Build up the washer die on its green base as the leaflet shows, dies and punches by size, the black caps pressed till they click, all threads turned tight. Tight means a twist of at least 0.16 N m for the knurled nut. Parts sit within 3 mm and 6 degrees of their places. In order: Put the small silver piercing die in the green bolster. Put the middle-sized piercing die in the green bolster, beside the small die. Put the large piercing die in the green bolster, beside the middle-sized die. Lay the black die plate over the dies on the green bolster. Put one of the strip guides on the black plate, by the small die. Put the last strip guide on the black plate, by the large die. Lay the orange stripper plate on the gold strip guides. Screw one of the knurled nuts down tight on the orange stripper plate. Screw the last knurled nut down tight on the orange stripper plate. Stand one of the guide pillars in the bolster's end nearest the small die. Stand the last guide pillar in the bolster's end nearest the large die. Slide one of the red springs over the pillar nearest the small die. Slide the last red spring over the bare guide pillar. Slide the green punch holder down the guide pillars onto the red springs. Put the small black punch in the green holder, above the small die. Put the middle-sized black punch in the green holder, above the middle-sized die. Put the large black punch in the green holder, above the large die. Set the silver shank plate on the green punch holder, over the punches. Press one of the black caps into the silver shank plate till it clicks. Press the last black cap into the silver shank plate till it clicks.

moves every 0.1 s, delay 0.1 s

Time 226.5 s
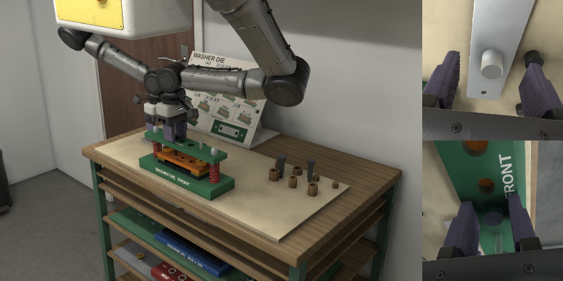C523 R471627549500600500431500427034e545575514 L454645603500600500570500571066e385561628

R504475500e508491506
R524477496500500500500e525484496
R547487492
R562496489
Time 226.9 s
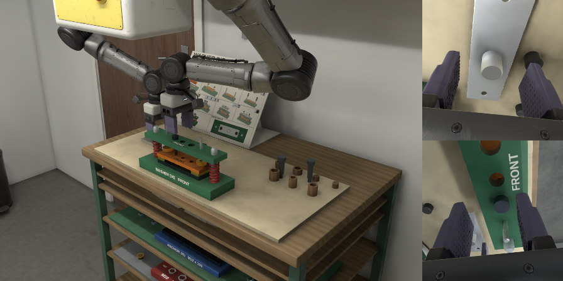C523 R481619548500600500431500427049e554569512 L453645603500600500570500571066e385561628

R565503488
R565509489
R565512489
R565513489
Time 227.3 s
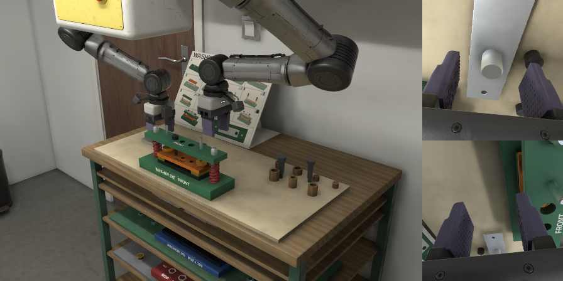C523 R508622543500600500431500427049e571557494 L454645603500600500570500571066e385561628

R564512489
R564512489e519472466
R565513489e516473469
R565513489
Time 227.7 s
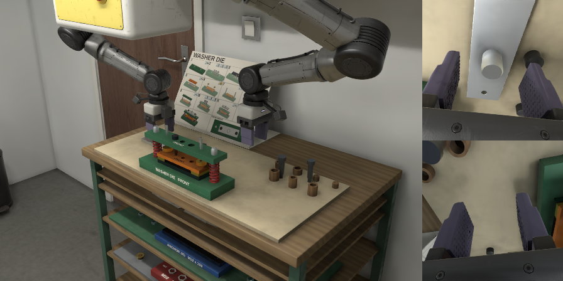C523 R535627539500600500431500427049e580546480 L454645603500600500570500571066e385561628

R564513488
R563512489
R562512490
R549509492
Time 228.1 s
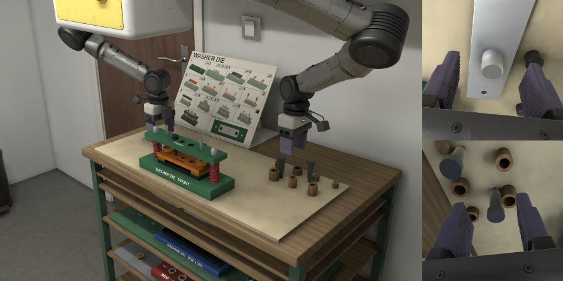C523 R559632535500600500431500427049e582540472 L454645603500600500570500571066e385561628

R534506494
R516503497
R506501499
hold
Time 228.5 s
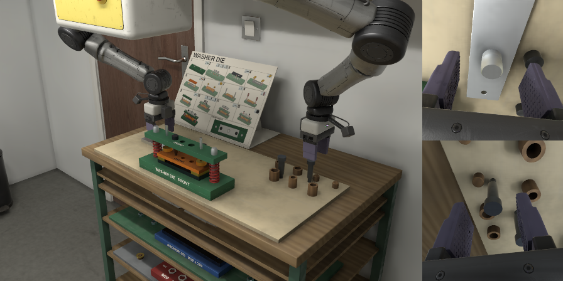C523 R571634532500600500431500428049e583538469 L454645603500600500570500571066e385561628

hold
R495505505
R492509509
R493513508
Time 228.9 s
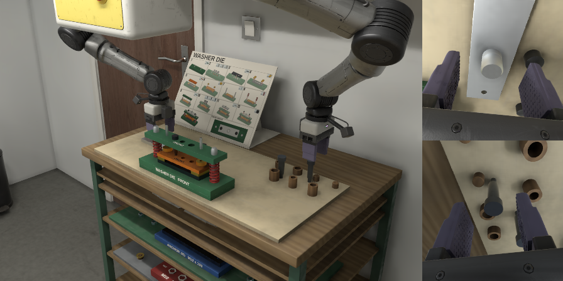C523 R570636534500600500431500427049e582540471 L454645603500600500570500571066e385561628

R498514503
R500512500e499504507
R500509500
hold
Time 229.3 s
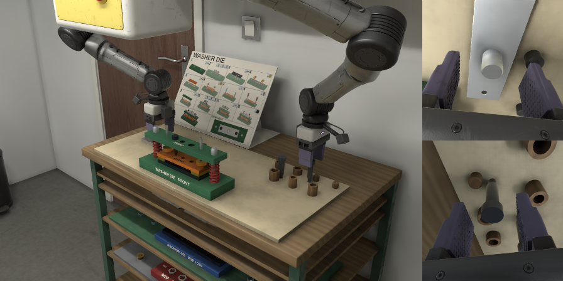C523 R569641535500600500431500428049e581542474 L454645603500600500570500571066e385561628

hold
hold
R500500500500500500464
hold
hold
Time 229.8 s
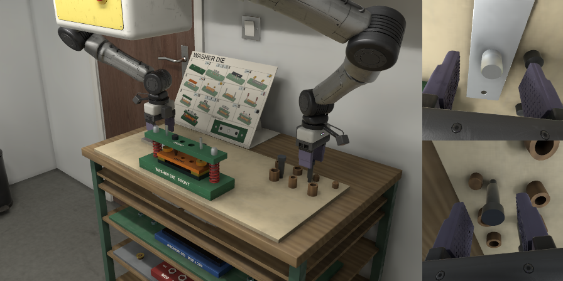C523 R569641535500600500431500428049e581542474 L454645603500600500570500571066e385561628

hold
hold
hold
hold
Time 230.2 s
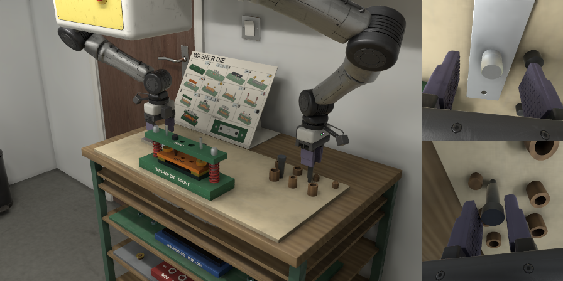C523 R569641535500600500431500428023e581542474 L454645603500600500570500571066e385561628

hold
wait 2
R500487500
R497473500
R486460502
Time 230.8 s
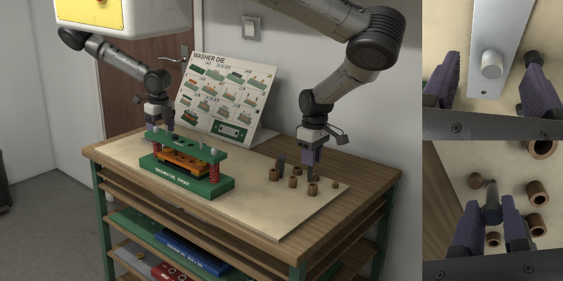C523 R569638535500600500431500428022e582539472 L453645603500600500570500571066e385561628

R470455504
R455458505
R446467505
R440477506e499507519
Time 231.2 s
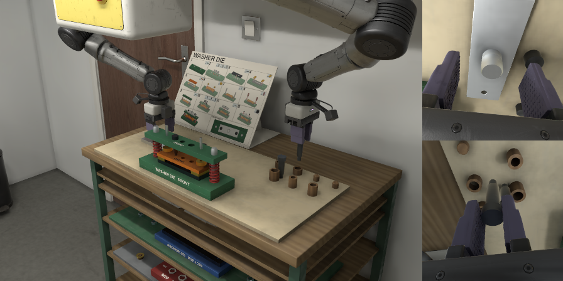C523 R555621536500600500431501428022e584536471 L454645603500600500570500571066e385561628

R437484507
R436487507
R435487506
R435487506
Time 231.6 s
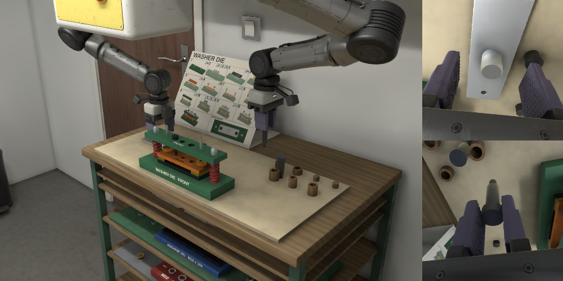C523 R529613539500600500431500428022e581544484 L454645603500600500570500571066e385561628

R436487507
R436488507
R435489507e468529550
R434493506e461530550
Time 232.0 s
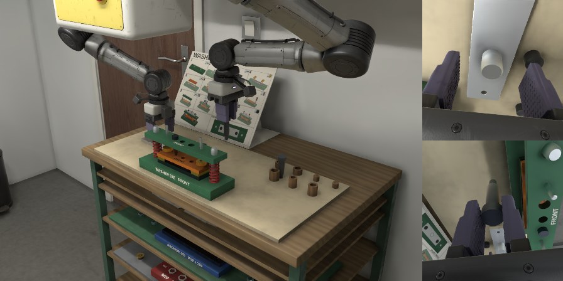C523 R502608542500600500431500428022e570556503 L454645603500600500570500571066e385561628

R438498506e456529544
R453505505
R470510503
R487508501
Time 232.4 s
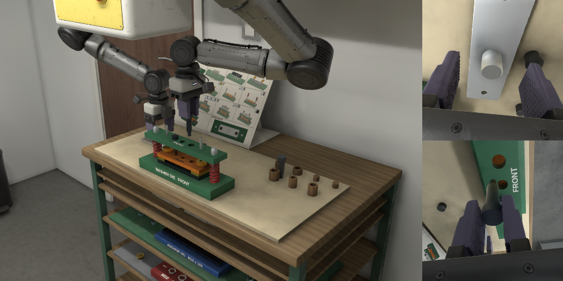C523 R479609544500600500431500428022e554566516 L453645603500600500570500571066e385561628

hold
hold
hold
R500503500
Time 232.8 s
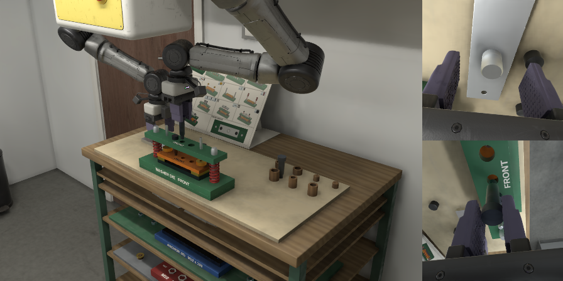C523 R477610544500600500431500428022e554567516 L454645603500600500570500571066e385561628

R500506501
R500508500
R500509500
R500512500
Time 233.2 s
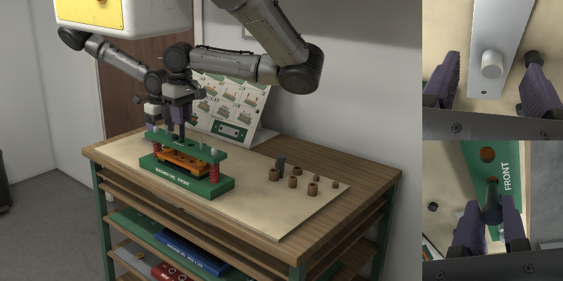C523 R477613544500600500431500427022e553568515 L454645603500600500570500571066e385561628

R500514500
R500518500
R500522500
R500521500
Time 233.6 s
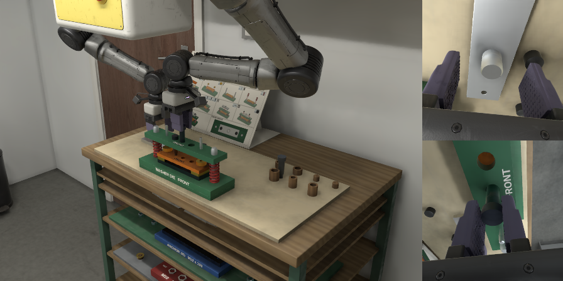C523 R477618544500600500431500427022e553569514 L454645603500600500570500571066e385561628

R500518500
R500513500
R501509500500500500515
hold
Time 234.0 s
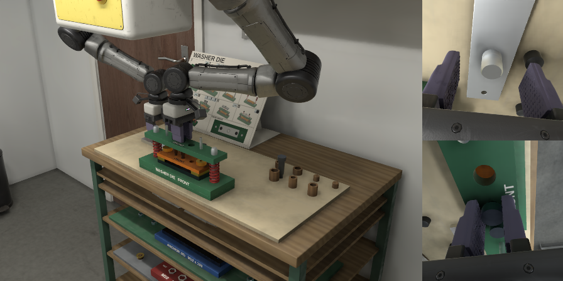C523 R477627544500600500431500427022e551571512 L454645603500600500570500571066e385561628

R500501500
hold
hold
hold
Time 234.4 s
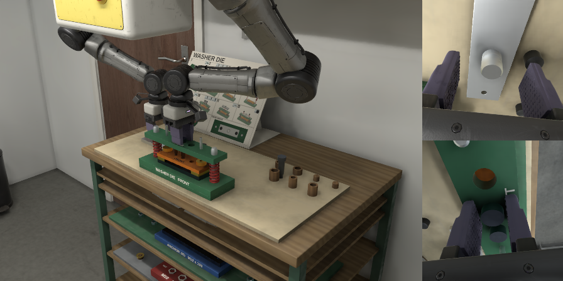C523 R477627544500600500431500427037e551572512 L454645603500600500570500571066e385561628

hold
hold
R500488500500500500515
R504477500500499500500
R519471499500496500500e521480502
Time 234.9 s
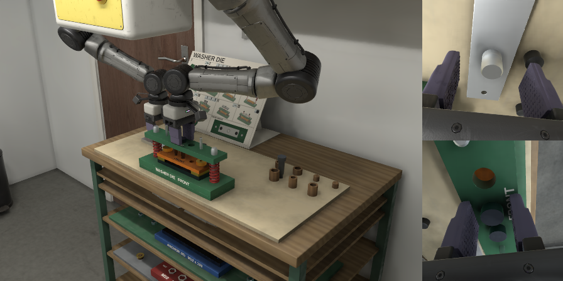C523 R477624544500600500431500427037e552570512 L453645603500600500570500571066e385561628

R537473498500493500500
R551483498500490500500
R557496497500489500500
R558509497500488500500
